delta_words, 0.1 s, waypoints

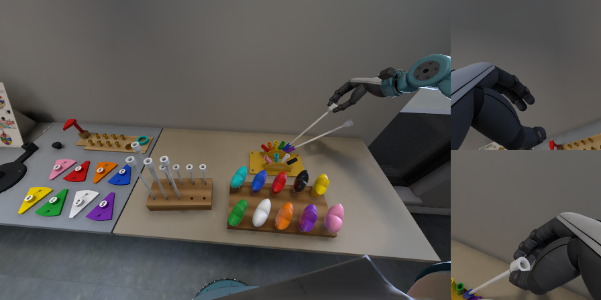R 372 331 500, -47 88 5, 8 -1 100, 15, tips 15 31 124, 24 60 126, 6 61 125. L -396 -31 301, -8 94 34, 21 35 -91, 36, tips 15 -21 124, 24 -72 125, 7 -72 125. Base. Head -13 48. Camera 624, 0 74 67, 100 0 0

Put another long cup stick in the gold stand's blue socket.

R left 1 down 2 tipaway 0 open 1t500500500i500501500m500501500 L right 0 tipaway 0 close 1t500499500i500500500m500501500 B499500500 E503499
